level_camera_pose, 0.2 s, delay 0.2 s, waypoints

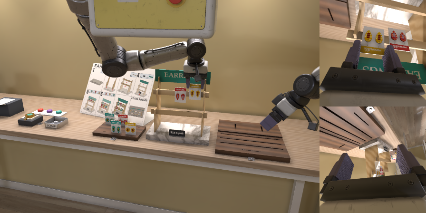R 399 353 876, -44 82 37, -64 0 -77, 94. L 153 276 1100, 7 94 34, -97 0 22, 49. Base. Camera 508, 0 32 95, 100 0 0
R600588469456582537436500423094 L538569525507594534403500522049 B500500500

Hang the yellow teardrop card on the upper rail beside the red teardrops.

L539570526508594534403500522045
